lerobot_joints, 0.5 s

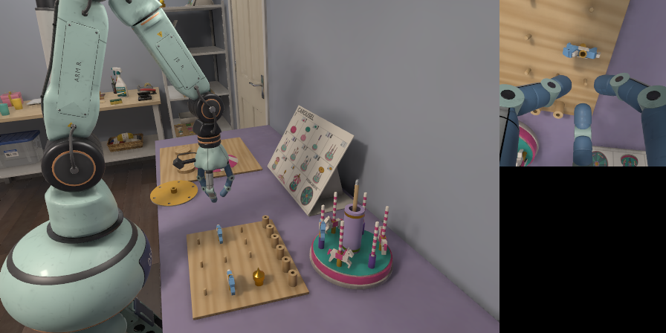R joints -10 7 140 -3 28 -57, 293 53 170, 0 0 -100, 36 93 0, 26, tips 0 -21 146, 18 11 147, -18 10 147. Torso joints 304. Base. Camera 198 -738 616, 22 88 -42, 96 -27 -5
{"j1.pos": -10.1, "j2.pos": 7.0, "j3.pos": 139.7, "j4.pos": -2.6, "j5.pos": 27.9, "j6.pos": -56.7, "grip.pos": 18, "thumb_x.pos": 0.0, "thumb_y.pos": -20.8, "thumb_z.pos": 146.3, "index_x.pos": 18.0, "index_y.pos": 10.6, "index_z.pos": 146.8, "middle_x.pos": -17.9, "middle_y.pos": 10.4, "middle_z.pos": 147.0, "t1.pos": 304.4, "forward.pos": 0.0, "left.pos": 0.0, "turn_left.pos": 0.0}

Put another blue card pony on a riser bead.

{"j1.pos": -9.8, "j2.pos": 11.6, "j3.pos": 140.3, "j4.pos": -2.8, "j5.pos": 22.7, "j6.pos": -29.6, "grip.pos": 18, "thumb_x.pos": 0.0, "thumb_y.pos": -20.9, "thumb_z.pos": 146.3, "index_x.pos": 17.8, "index_y.pos": 10.7, "index_z.pos": 146.9, "middle_x.pos": -18.0, "middle_y.pos": 10.6, "middle_z.pos": 147.0, "t1.pos": 304.4, "forward.pos": 0.2, "left.pos": 0.2, "turn_left.pos": 0.0}
